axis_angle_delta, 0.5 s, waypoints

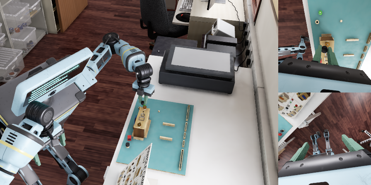R 340 -133 333, 0 0 -100, 0 -100 0, 110. L 316 485 148, -1 0 -100, 98 18 0, 20. Base. Camera 1047 -508 1257, -46 61 -65, 79 62 1

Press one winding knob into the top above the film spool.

right position: 0.0 0.0 0.0
left position: 1.7 -1.6 -2.0; rotation: -0.02 -0.02 1.00 14.7; gripper: 0.0
